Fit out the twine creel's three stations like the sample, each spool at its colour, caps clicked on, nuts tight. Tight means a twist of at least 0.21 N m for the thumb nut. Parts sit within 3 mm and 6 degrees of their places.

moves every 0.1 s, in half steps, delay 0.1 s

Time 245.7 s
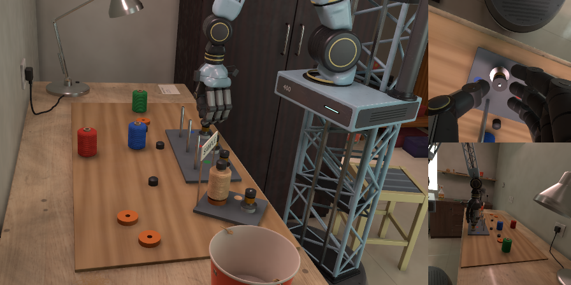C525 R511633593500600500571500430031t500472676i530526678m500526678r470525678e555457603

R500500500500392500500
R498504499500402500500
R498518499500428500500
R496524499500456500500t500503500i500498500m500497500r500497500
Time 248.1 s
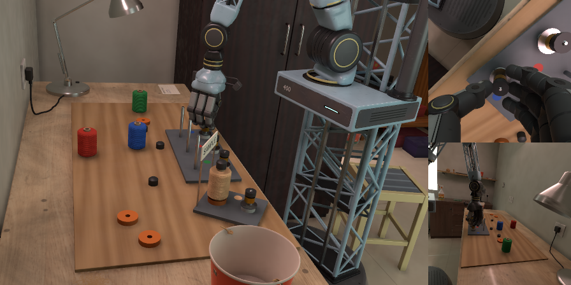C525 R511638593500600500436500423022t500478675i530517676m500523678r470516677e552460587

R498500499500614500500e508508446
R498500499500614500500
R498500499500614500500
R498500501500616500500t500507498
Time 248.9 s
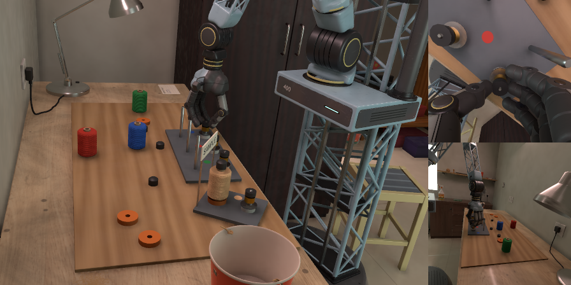C525 R511638592500600500422500562022t500477676i530517676m500522678r470516677e555464569

R499500504500604500500
R499500502500602500500m500495499
R499502504500602500500e507526442
R499502504501600498500
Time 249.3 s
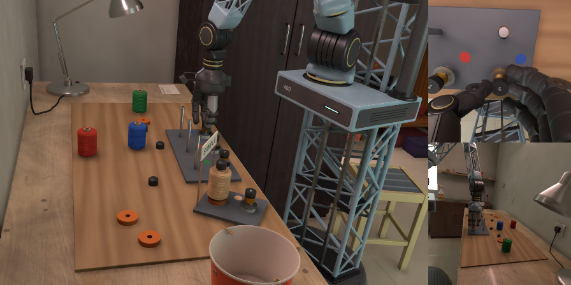C525 R510638592500600499495501600022t500477676i530517676m500522678r470516677e557469555

R501502502502596499500
R501502504500594500500
R501502504500594500500
R501502504501596498500e506534446
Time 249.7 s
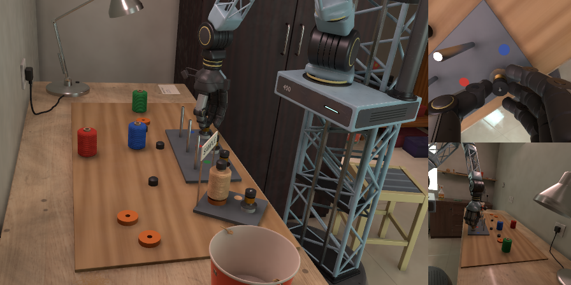C525 R510638592500600499561501579022t500477676i530517676m500522678r470516677e558474545

R501502502501594498500
R503502503500592500500
R503502505500592500500t500504499m500496499e504532454
R503502503501592498500t500500499m500499500
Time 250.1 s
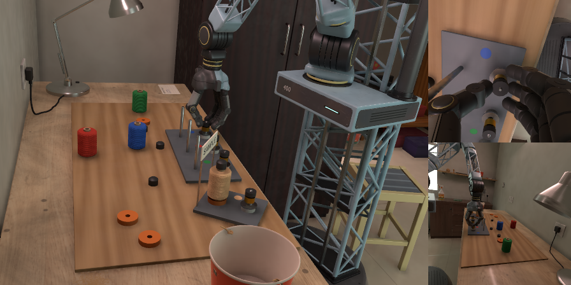C525 R510638592500600499595501532022t500478676i530517676m500523678r470516677e559479537

R503502503501586498500t500499500i500501500m500501500r500501500
R503502503501558498500t500499500
Rt500499500i500502500m500501500r500502500
R502502501500504500500t500499500i500502500m500501500r500502500
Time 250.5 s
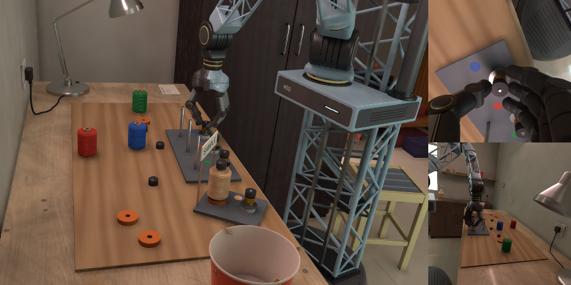C525 R510638593500600500596500473025t500476676i530518676m500524679r470517677e560486529

Rt500496500i500504500m500504500r500504500
Ri500503500m500503500
Rm500502500
R500498500t500499500i500502501r500504501
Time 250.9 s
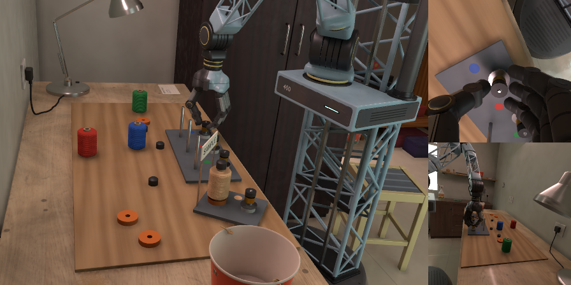C525 R510638593500600499596500473030t500473676i530521676m500526679r470520677e560485530

R500492500500498500500i500503501m500499500r500504501
R500486500500494500500r500504501
R502482501500482500500
R502478501500468500500i500502501r500502500
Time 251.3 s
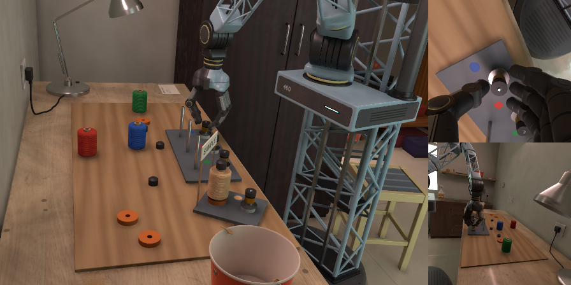C525 R511636593500600499597500476031t500472676i530524677m500526679r470524678e562483531

R502484501500444500500e512474524
R502494501500420500500
R500500500500408500500
R498500501500404500500
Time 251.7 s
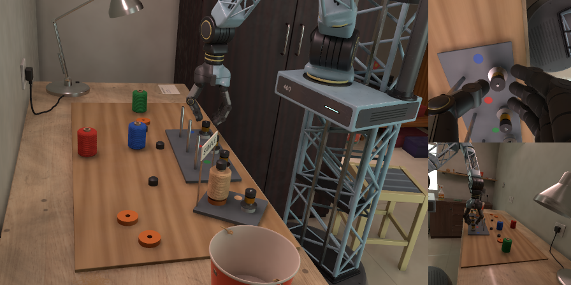C525 R511634593500600499599500513031t500472676i530525678m500526679r470525678e563479536

R500498500500404500500
R500498500500404500500
R500498500500402500500e495472550
R500500500500400500500
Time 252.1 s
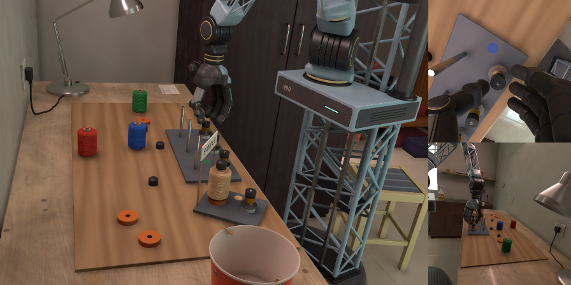C525 R511634593500600500568500573031t500472676i530525678m500526679r470526678e562471547

R500500500500400500500
R500500500500398500500
R499500502500396500500
R500500500500394500500e492480552
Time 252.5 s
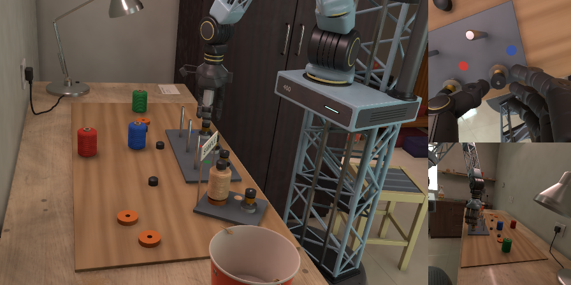C525 R511634593501600500492500600031t500472676i530525678m500526679r470526678e560464561

R500498500500394500500
R500498500500392500500
R500500500500390500500
R500500500500390500500
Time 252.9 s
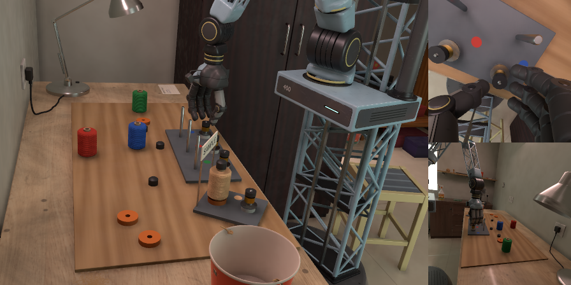C525 R511634593500600501432500573031t500472676i530525678m500526679r470526678e559462569

R500500500500390500500
R500498500498388499500e492490544
R499498502500388500500
R500500500500388500500
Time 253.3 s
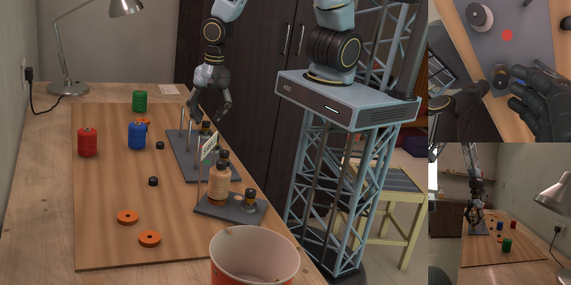C525 R511634593500600500400500491031t500472676i530525678m500526679r470526678e558459581

R501500498500388500500
R498500499500388500500
R500500500501388498500
R500500500501390498500
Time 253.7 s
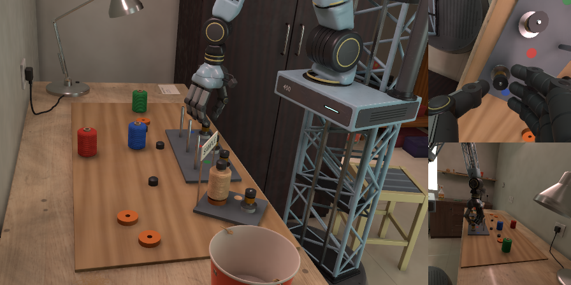C525 R511634593499600500438500422031t500472676i530525678m500526679r470526678e556458590

R500498500500390500500
R499498502500388500500
R500500500500388500500
R500500500500388500500
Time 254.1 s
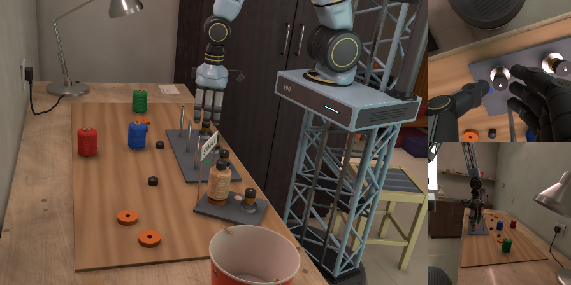C525 R511633593500600500514500401031t500472676i530525678m500526679r470526678e555457598

R500500500500390500500e495500534
R500500500500390500500
R500500500500388500500
R496508501500404500500
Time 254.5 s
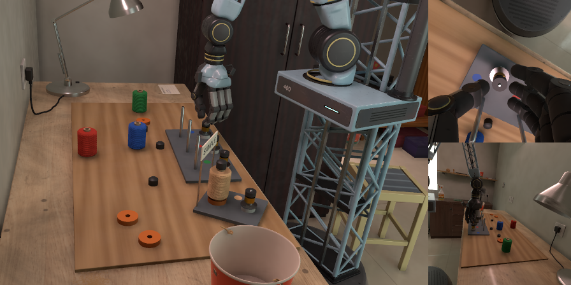C525 R511634593500600500581500441031t500472676i530525678m500526679r470526678e554457606

R492522500500432500500
R491528495500462500500t500504500i500496500m500495500r500497500
R495522497t500508500i500493500m500492500r500493500
R500510500t500511500i500490500m500498499r500490500
